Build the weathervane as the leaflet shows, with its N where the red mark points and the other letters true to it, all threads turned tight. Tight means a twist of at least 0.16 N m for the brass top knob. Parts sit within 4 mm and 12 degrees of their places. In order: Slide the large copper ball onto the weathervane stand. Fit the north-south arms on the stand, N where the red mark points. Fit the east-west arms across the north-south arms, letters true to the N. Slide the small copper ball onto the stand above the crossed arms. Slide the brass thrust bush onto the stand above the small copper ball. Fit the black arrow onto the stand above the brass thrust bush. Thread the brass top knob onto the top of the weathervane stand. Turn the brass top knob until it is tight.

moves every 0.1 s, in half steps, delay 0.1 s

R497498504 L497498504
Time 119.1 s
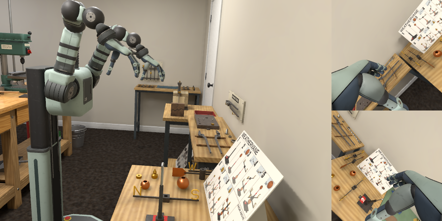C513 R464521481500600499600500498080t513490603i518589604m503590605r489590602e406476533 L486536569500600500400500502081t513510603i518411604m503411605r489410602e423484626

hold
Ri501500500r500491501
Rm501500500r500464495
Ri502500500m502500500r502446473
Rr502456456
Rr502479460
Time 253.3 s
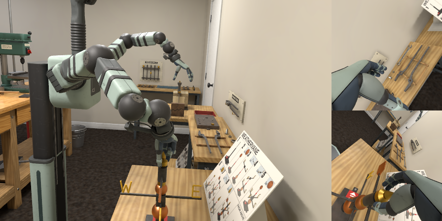C513 R503583441500600499523501597034t513516605i520563606m506561605r491533555e449515447 L527541635500600500402500521081t513510603i518411604m503411605r489410602e438491664

R496494504500456500500t500505500i500494500m500494500
R496496506500480500500t500500499i500499500m500499500
R496496504500514500500t501509498i499496499m500496498e497484499
R496498504501546502500t501519494i499492497m500492496r500500498
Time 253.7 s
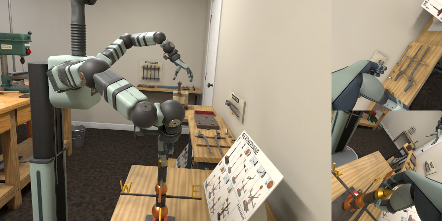C513 R503583440500600498497502600025t513519605i520557606m505556606r491533555e449519446 L527541635500600500402500521081t513510603i518411604m503411605r489410602e438491664

R496498504501566502500t502524492i499489496m499490495
R496498506500580500500r500500497
R497496508500594500500t505524492m499489496
R496496506498602501500i498491498r500500498
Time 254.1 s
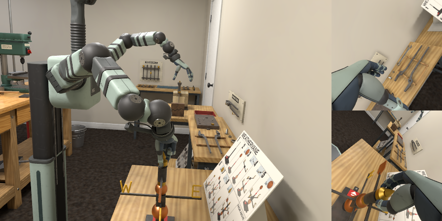C513 R503583440499600499542501591021t510521604i520555605m505555605r491534553e449505450 L526541634500600500402500521081t513510603i518411604m503411605r489410602e438491664

R496496504498602501500r500500498e490420552
R496498504499602503500
R494498505499602503500t506523493i499490497r500501498
R494498505499602503500
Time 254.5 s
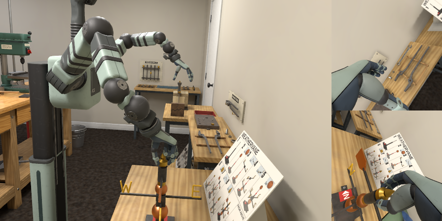C513 R503583440499600500594501535022t510522604i520556605m504556605r491534550e447487462 L527541635500600500402500521081t513510603i518411604m503411605r489410602e438491664

R494500505499602503500i498488496r500501498
R494500505499602503500
R492500506499604503500
R492500506499604503500t504521493m500488495r500501499
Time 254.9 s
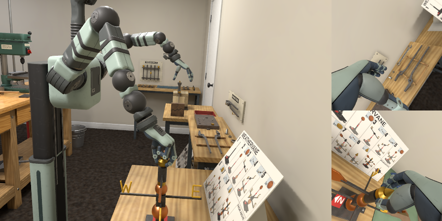C513 R503583440499600501587502451021t513523604i520558605m504556606r491535548e452478483 L527541635500600500402500521081t513510603i518411604m503411605r489410602e438491664

R493500504498602501500
R493500504498602501500
R495500503499604503500
R495500503499604503500
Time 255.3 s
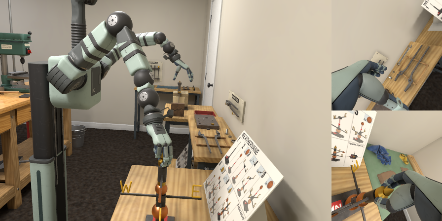C513 R503583440500600501537501407021t515523604i520558605m504556605r491536548e458481495 L527542635500600500402500521081t513510603i518411604m503411605r489410602e438491664

R494500501499604503500t500521493r500501499
R494500501498604501500
R496500500500604500500
R496498500500602500500t499522492m500490496
